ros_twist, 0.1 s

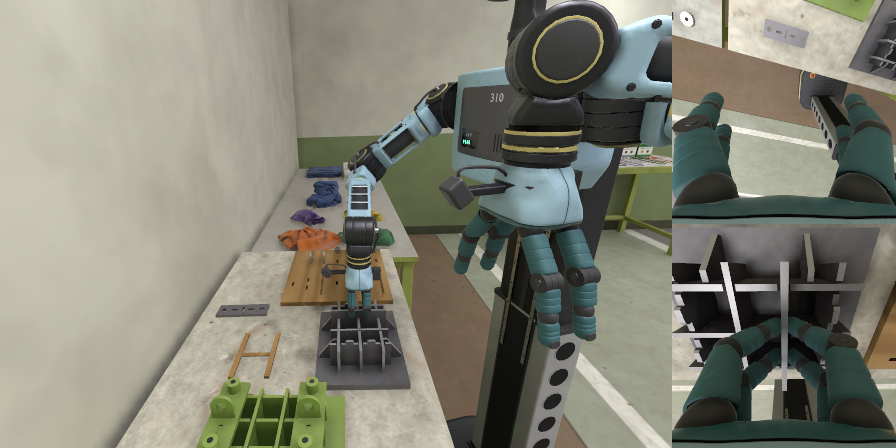R 383 -54 80, 1 -1 -100, -23 -97 1, 0, tips 18 -7 130, 19 8 131, -19 8 131, -19 -7 130. L 343 382 392, 0 0 -100, 0 -100 0, 112, tips 19 66 131, 19 -66 131, -19 -66 131, -19 66 131. Base. Camera 587 637 583, -20 -92 -35, -97 23 -3

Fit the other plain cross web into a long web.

right_twist: {linear: {x: 0.001, y: -0.004, z: -0.022}, angular: {x: 0.00, y: 0.00, z: 0.00}}
right_gripper: {position: 0.000}
right_thumb: {thumb_x: 0.000, thumb_y: 0.000, thumb_z: 0.000}
right_index: {index_x: 0.000, index_y: 0.000, index_z: 0.000}
right_middle: {middle_x: 0.000, middle_y: 0.000, middle_z: 0.000}
right_ring: {ring_x: 0.000, ring_y: 0.000, ring_z: 0.000}
left_twist: {linear: {x: 0.000, y: 0.000, z: 0.000}, angular: {x: 0.00, y: 0.00, z: 0.00}}
left_gripper: {position: 0.112}
left_thumb: {thumb_x: 0.000, thumb_y: 0.000, thumb_z: 0.000}
left_index: {index_x: 0.000, index_y: 0.000, index_z: 0.000}
left_middle: {middle_x: 0.000, middle_y: 0.000, middle_z: 0.000}
left_ring: {ring_x: 0.000, ring_y: 0.000, ring_z: 0.000}
cmd_vel: {linear: {x: 0.000, y: 0.000}, angular: {z: 0.00}}
